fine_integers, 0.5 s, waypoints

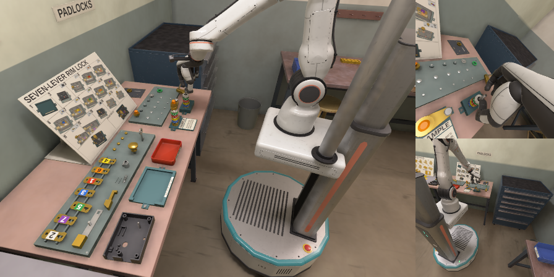R 576 -5 933, 1 0 -100, 70 -71 1, 16, tips 25 40 154, 25 93 157, 9 61 105, -14 57 94, -30 55 84. Base. Camera 148 850 1443, 26 -72 -65, -93 -36 3
57595,-545,93296,29030,11935,131,1609,2458,4005,15423,2455,9339,15666,902,6149,10500,-1369,5689,9409,-3004,5536,8445,0,0,0

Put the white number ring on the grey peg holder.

57596,-484,90214,29053,11937,81,1606,2386,4058,15428,2453,9337,15668,902,6157,10519,-1376,5687,9421,-2952,5536,8407,0,-2,0
